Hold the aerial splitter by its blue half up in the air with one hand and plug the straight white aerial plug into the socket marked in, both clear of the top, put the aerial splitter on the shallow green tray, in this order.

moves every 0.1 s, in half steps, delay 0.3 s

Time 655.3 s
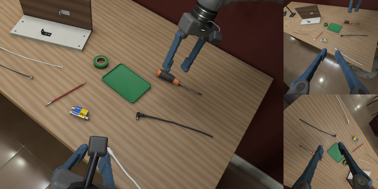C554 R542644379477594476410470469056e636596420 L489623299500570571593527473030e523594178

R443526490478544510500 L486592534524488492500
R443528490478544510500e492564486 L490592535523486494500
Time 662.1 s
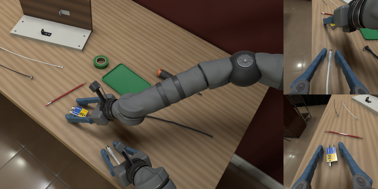C554 R461695368425559530537500593056e585623364 L495696332454564561580500560030e512636212

R500504500500500500465 L500502500498500500479
hold
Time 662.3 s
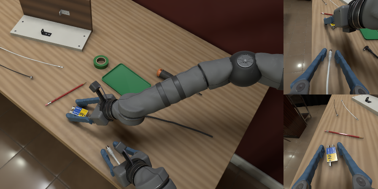C554 R461695368425559530537500593043e585623364 L495696332453564561580500560026e512636212

hold
hold
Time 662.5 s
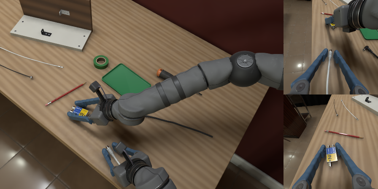C554 R461696368425559530537500593034e585623364 L495696332453564561580500560021e512636212

hold
L498502500
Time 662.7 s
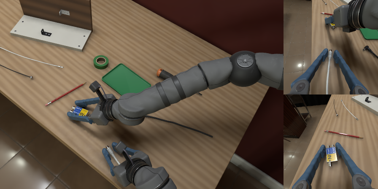C554 R461696368425559530537500593035e585623364 L495696332454564561580500560020e512636212

L498502500
R500496502498500500500 L498492502500498498500
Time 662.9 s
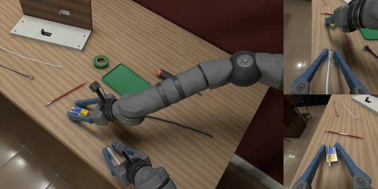C554 R461696368425559530537500593034e585623364 L495696332454564561580500560020e512636212

R501484504 L499472506503498496500
R505466507494502499500 L499444514505496495500
R508446512490502500500 L504418523508494491500
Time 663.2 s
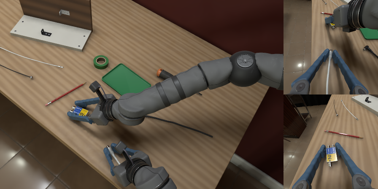C554 R461696368425559530537500593034e585623364 L495696332454564561580500560011e512636212

R513436517484504501500 L506402534511490486500
R518434526475504502500 L512398547518484477500
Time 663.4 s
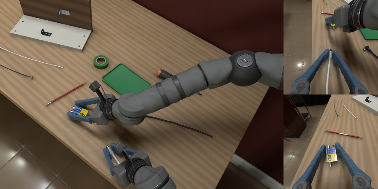C554 R461695368425559530537500593034e585623365 L495695332454564561579500561011e512636212

R521440528469506503500 L516408556524480470500
R525452533463506501500 L520430558526476466500
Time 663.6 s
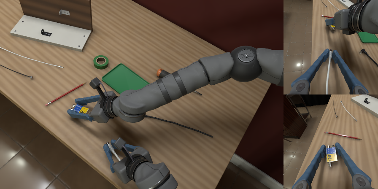C554 R462692368425559529538502593034e585620368 L495690333454564561578497562011e511634212

R525462533461506501500 L520448558527476464500
R525472533461506501500 L522462559527476464500
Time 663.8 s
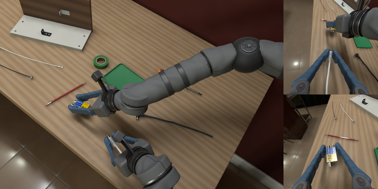C554 R463687370425560527539507592034e587616374 L496682337455564562576491564011e509632214

R525476533461506503500 L522466561529476465500
R525478533461508503500 L522470559529476465500
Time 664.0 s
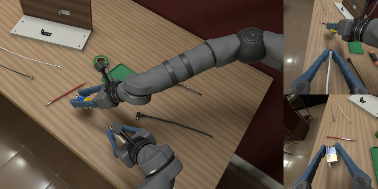C554 R465683373425562523541516590034e589614380 L498675341457564564571480568011e508632218

R526480535461508503500 L520470558529476465500
R526482535461508503500 L522472559529476465500
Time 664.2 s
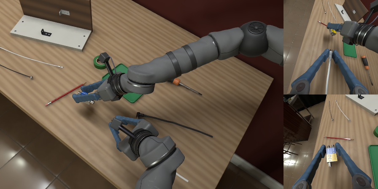C554 R467680375425564517542525587034e593613385 L499672346459563566563468570011e508634221

R527482533461506503500 L522470559529476465500
R527482533461506503500 L522470559529476465500
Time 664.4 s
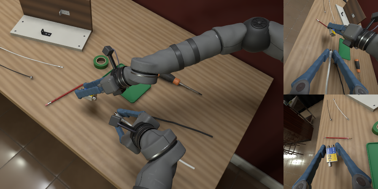C554 R469679378425565512543535583034e596613389 L501669350461562568555457571011e508636225

R527480533463506503500 L520470558529476465500
R525480533463508503500 L520470558529476465500
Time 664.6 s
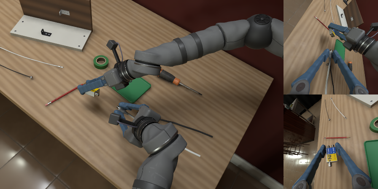C554 R471677380425565507545544578034e599613393 L503667355462561570546447571011e509638229

R524480535463508503500 L520470558527474464500
R525480533461508501500 L520470558527474464500
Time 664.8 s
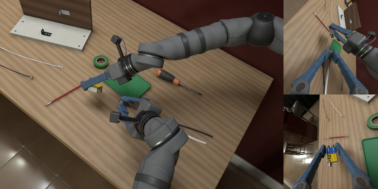C554 R473676383424565501546552572034e603614397 L504665359464559572535437569011e510641232

R525482533463506501500 L520470558527476464500
R523482531465506502500 L518472558528476467500
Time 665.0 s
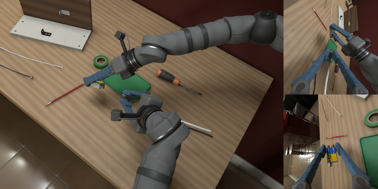C554 R475674385424564497547559566034e606615400 L506663364465557574524429566011e511644236

R520484526469504503500 L508478558526478468500
R518488524473504503500 L491486559523480472500
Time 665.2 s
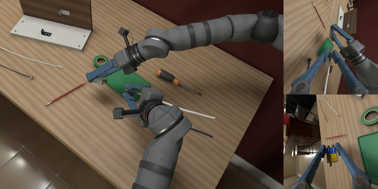C554 R477673388423563492548566558034e609616402 L508660369465555576512423562011e512646241

R515490521477504502500 L472498556518484477500
R513490519482504501500 L457508547513488484500
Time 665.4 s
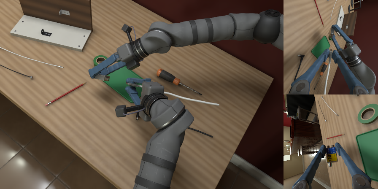C554 R479671390423562487549571550034e612617404 L509658373465553577501418557011e514649245

R510492514484504501500 L451514536
R508492510487502502500 L455516524505496497500
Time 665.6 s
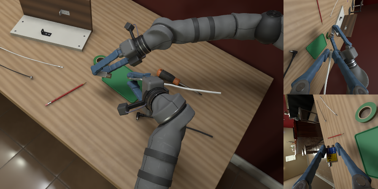C554 R480670392422560483549576544034e614618405 L509657378465551579491415551011e516651249

R507494507492502501500 L467514514
L481508507
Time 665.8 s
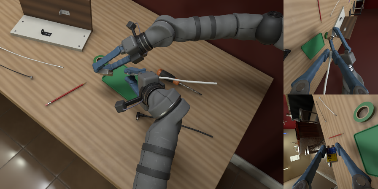C554 R481670394421559481549578540034e616620406 L507657381465550579485414548011e517652252

hold
R500500500498500500500
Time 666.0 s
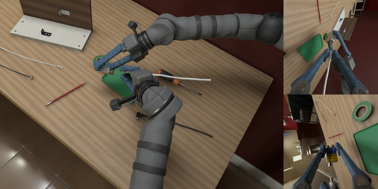C554 R482669395421558479549580536034e617620406 L503658384464549579482413546011e517652254

hold
hold
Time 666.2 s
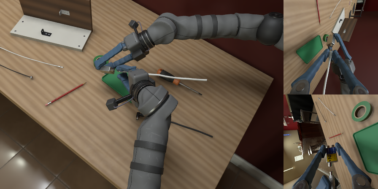C554 R483669395421557478549580534034e617621407 L501659385464549580482413545011e517652254

L500500500500500498500
hold
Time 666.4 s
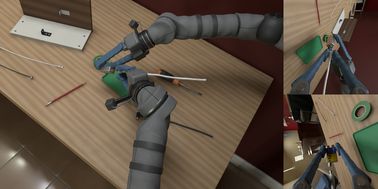C554 R483669395421557478549580534034e617621407 L500659385464549580482413545011e517652254

hold
hold
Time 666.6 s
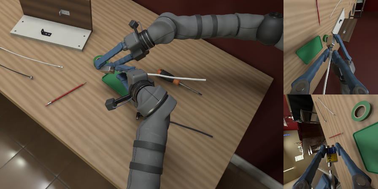C554 R483669395421557478549581533034e617621407 L500659385464549580482413545011e517652254

hold
hold
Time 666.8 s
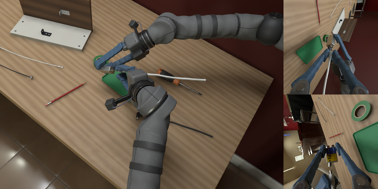C554 R483669395421557478549581533034e617621407 L500659385464549580481413545011e517652254

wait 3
L496500501498502498500
L494500501499504496500
L489502502
L489502502
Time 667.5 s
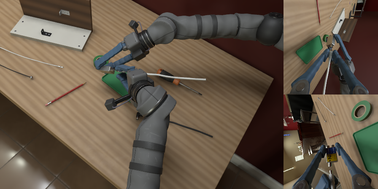C554 R483669395421557478549581534034e617621407 L500659385465549580481413545011e517652254

L489504502
L491504503
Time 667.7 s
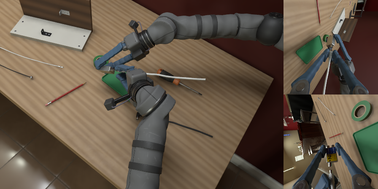C554 R483669395421557478549581533034e617621407 L500659385465549580481413545011e517651254

L491504503
L493504505
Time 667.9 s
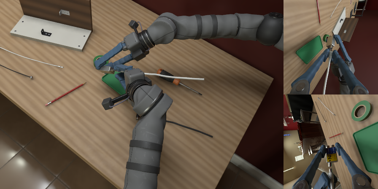C554 R483669395421557478549581534034e617621407 L499659386467550580480413546011e516651253

L491504504
L489504504
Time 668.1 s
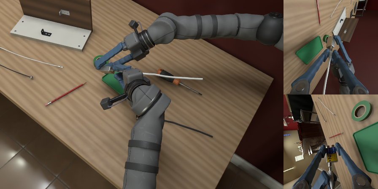C554 R483669395421557478549581534034e617621407 L498660386467550580480413546011e516650253

L487506504
L487506504
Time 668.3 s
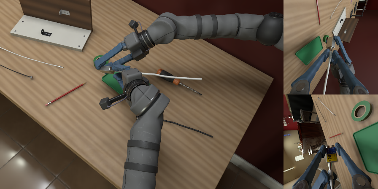C554 R483669395421557478549581533034e617621407 L498660386467550580480413546011e516650254

L487506504
hold
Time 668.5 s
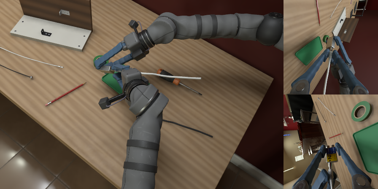C554 R483669396421557478549581534034e617621407 L497660386467550580480413546011e516650254

hold
hold
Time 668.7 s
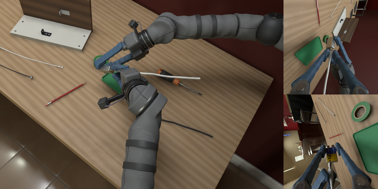C554 R482669396421557478549580534034e617621406 L497660387467550580480413546011e516650254

hold
L489504502500496502500
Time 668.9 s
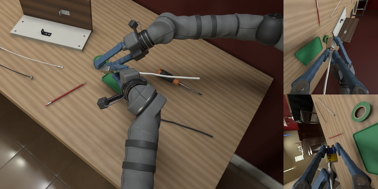C554 R482669396421557478549580534034e617621406 L496660387468550580480413546011e516650254

hold
L487506502
L485506503
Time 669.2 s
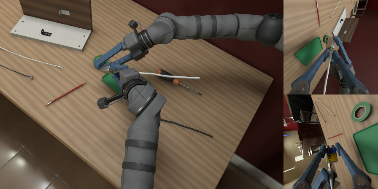C554 R482669396421557478549580534034e617621406 L496661387468550580480413546011e516650254

hold
L483508505
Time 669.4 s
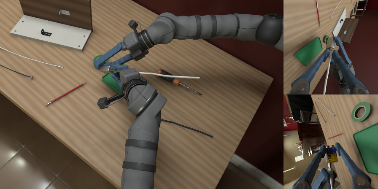C554 R482669396421557478549580534034e617621406 L496661387467550580480413546011e516650254

L483508505498496502500
hold
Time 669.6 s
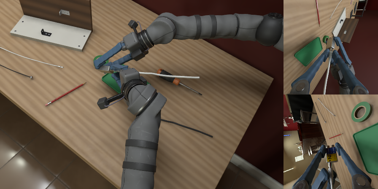C554 R482669396421557479549580534034e617621406 L496661387467550580480413546011e516650254

L485506503
hold
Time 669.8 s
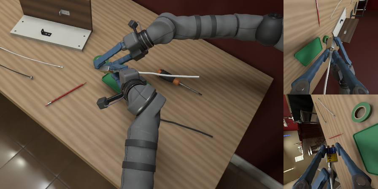C554 R482669396421557479549580533034e617621406 L496661387467550580480413546011e516650254

hold
hold
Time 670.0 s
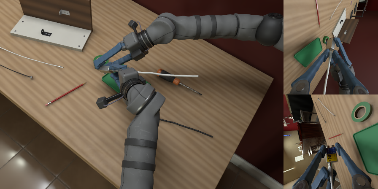C554 R482669396421557479549580534034e617621406 L495661387467550580480413546011e516650254

hold
L486506501
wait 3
L490504500
L494502497
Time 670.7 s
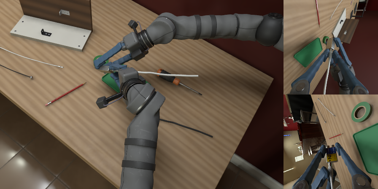C554 R482669396421557479549580533034e617621406 L495661387467550580480413546011e516650255

L499500496
L503498496
L505498497
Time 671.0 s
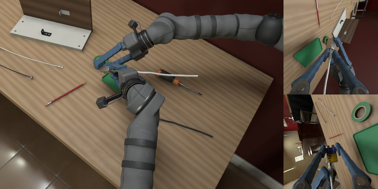C554 R482669396421557479549580534034e617621406 L495661387467550580480413546011e516650255

L505498497
L505498497
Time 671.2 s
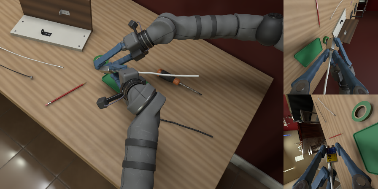C554 R482669395421557478549581533034e617621406 L495661387466550580480413546011e516650254

hold
hold
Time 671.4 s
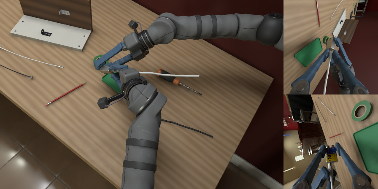C554 R483669395421557478549581533034e617621407 L496661387466550579480414546011e516650254

hold
L502500498500500500523
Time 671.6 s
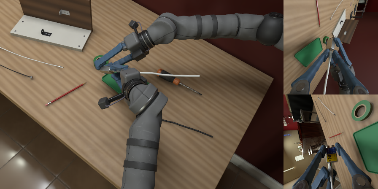C554 R483669395421557478549581533034e617621407 L496661387465550579480414546011e516650254

hold
hold
hold
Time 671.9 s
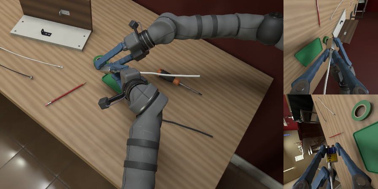C554 R483669395421557478549581533034e617621407 L496661387465550579480414546011e516650254

hold
hold
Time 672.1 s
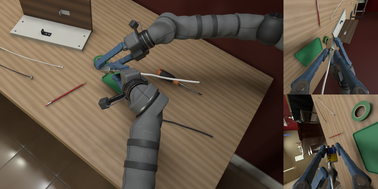C554 R483669395421557478549581534034e617621407 L496661386465550579480413546031e516650254

L503494492
L510486479
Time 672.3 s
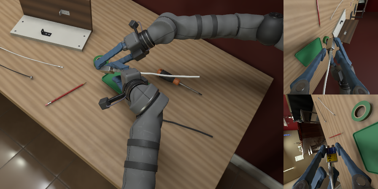C554 R483669395421557478549581534034e617621407 L496661386465550579480413546035e516650254

L516474458
L520462436
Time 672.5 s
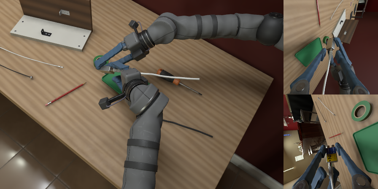C554 R483669395421557478549581534034e617621407 L496661386465550579480414546035e516650254

Re497486504 L517462438
Re495464507 L512472455
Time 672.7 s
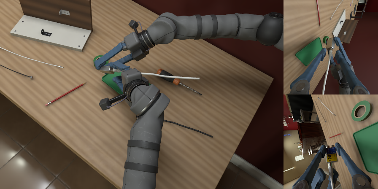C554 R483669395421557478549581534034e617621407 L497660385465550579480413546035e516650254

Re490444510
R500498500e486434510
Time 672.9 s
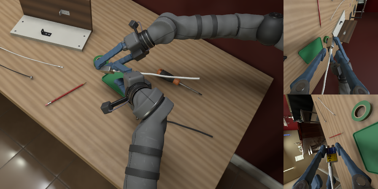C554 R483669395421557478549581534034e617621407 L498657380465550579480413546035e515650250

R500500500e485434505
Re484436501
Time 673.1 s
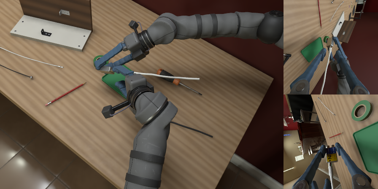C554 R483669395421557478549581533034e617619407 L499655377465550579480413546035e514649246

Re482440499
Re483444495
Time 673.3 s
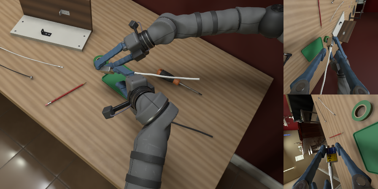C554 R483669395421557478549581534034e616614408 L500654376465550579480413546035e514649246

Re483448493
Re483454491
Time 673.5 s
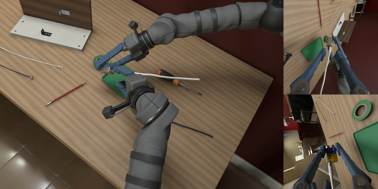C554 R483669395421557478548581534034e615610408 L500654376465550579480413546035e514649246

Re483458491
Re484462489
